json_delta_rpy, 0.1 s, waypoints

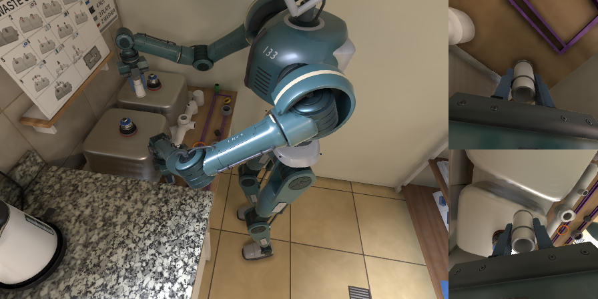R 559 -283 263, -1 1 -100, -93 -36 1, 36. L 451 29 44, -1 -1 -100, -22 97 -1, 36. Base. Camera 301 641 927, -8 -64 -77, -100 10 2

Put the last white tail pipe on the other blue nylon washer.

{"right": {"position": {"x": 0.1, "y": 0.5, "z": 0.8}, "grip": 0.20}, "left": {"position": {"x": 1.4, "y": 1.8, "z": 32.0}, "rotation": {"roll": -0.2, "pitch": 0.3, "yaw": 0.0}, "grip": 0.24}, "base": {"forward": -0.1, "left": 0.1, "turn_left": 0.0}}
